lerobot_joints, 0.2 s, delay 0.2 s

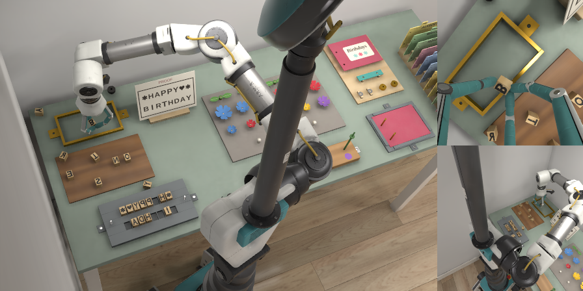R joints 113 3 -118 70 -71 72 63, 604 99 68, 12 -6 -99, -99 4 -12, 16, tips 0 -31 201, 6 3 199, -6 3 200. Torso joints 288. Base. Camera -262 499 1572, 34 -39 -86, -61 -79 11
{"j1.pos": 113.0, "j2.pos": 2.8, "j3.pos": -118.0, "j4.pos": 70.0, "j5.pos": -70.7, "j6.pos": 71.8, "j7.pos": 63.4, "grip.pos": 9, "thumb_x.pos": 0.0, "thumb_y.pos": -30.7, "thumb_z.pos": 201.4, "index_x.pos": 5.7, "index_y.pos": 2.7, "index_z.pos": 199.4, "middle_x.pos": -5.7, "middle_y.pos": 2.7, "middle_z.pos": 199.6, "t1.pos": 288.5, "forward.pos": 0.0, "left.pos": 0.0, "turn_left.pos": 0.0}

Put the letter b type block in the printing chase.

{"j1.pos": 113.0, "j2.pos": 6.3, "j3.pos": -114.1, "j4.pos": 81.1, "j5.pos": -72.7, "j6.pos": 75.7, "j7.pos": 31.0, "grip.pos": 1, "thumb_x.pos": 0.0, "thumb_y.pos": -26.3, "thumb_z.pos": 200.7, "index_x.pos": 3.0, "index_y.pos": -0.8, "index_z.pos": 198.1, "middle_x.pos": -3.0, "middle_y.pos": -0.8, "middle_z.pos": 198.2, "t1.pos": 288.5, "forward.pos": -0.1, "left.pos": 0.1, "turn_left.pos": 0.0}
